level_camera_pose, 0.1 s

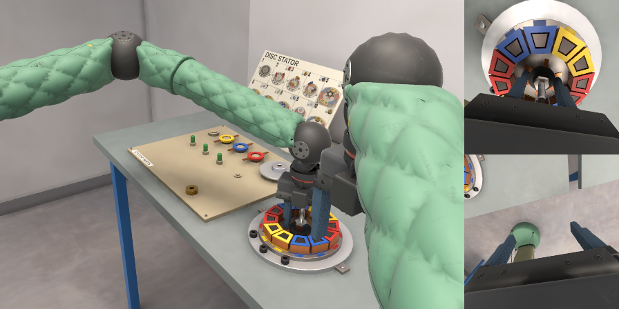R 151 314 381, 0 100 0, 57 0 -82, 110. L 163 553 768, 0 100 0, 91 0 -42, 51. Camera 1437, 1 44 90, 100 -2 0
R538578345500600500557500418110 L541638442500600500591500458051

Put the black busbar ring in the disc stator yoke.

L541638442500600500591500458066
